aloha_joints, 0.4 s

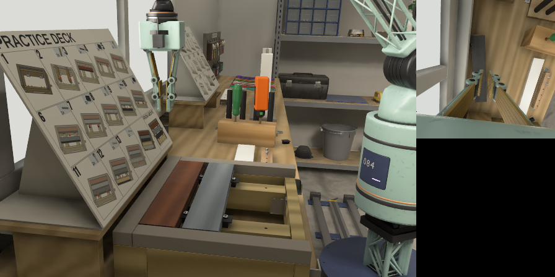R joints 10 39 90 0 53 -72, 844 -150 150, -3 0 -100, -88 48 3, 15. Torso joints 17. Base. Camera 1155 1000 388, -35 -89 -28, -93 36 3
[0.181, 0.673, 1.568, -0.003, 0.929, -1.251, 0.08, 0.017, 0.000, 0.000, 0.000]

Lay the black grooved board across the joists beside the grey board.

[0.170, 0.751, 1.561, -0.001, 0.828, -1.406, 0.08, 0.017, 0.000, 0.000, 0.000]
